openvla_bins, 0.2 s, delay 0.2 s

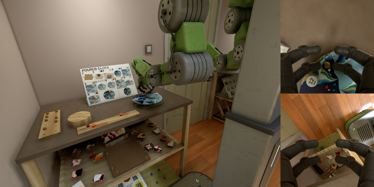R 522 -100 1032, 5 94 34, 1 34 -94, 30, tips 18 -23 131, 18 23 131, -18 23 131, -18 -23 131. L 59 -16 983, 29 71 65, 84 14 -53, 23, tips 19 20 130, 18 -19 131, -18 -19 130, -18 19 130. Base. Camera 1211, -5 -94 -34

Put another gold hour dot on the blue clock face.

128 128 128 128 128 128 60 128 128 128 128 128 128 128 128 128 128 128 128 109 123 116 127 116 124 46 128 128 128 128 128 128 128 128 128 128 128 128 128 128 128
